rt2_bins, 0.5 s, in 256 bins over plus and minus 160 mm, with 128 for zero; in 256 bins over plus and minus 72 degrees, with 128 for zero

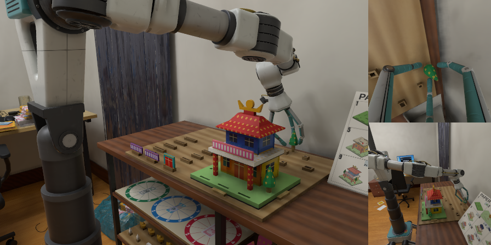R 790 -186 59, 35 -18 -92, 68 -63 38, 48, tips 0 -31 199, 26 15 200, -27 16 200. Base. Camera -213 -733 432, 63 74 -26, 76 -65 -4

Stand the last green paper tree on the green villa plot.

0 128 128 128 128 128 128 201 128 132 128 124 126 128 132 126 128 128 128 128
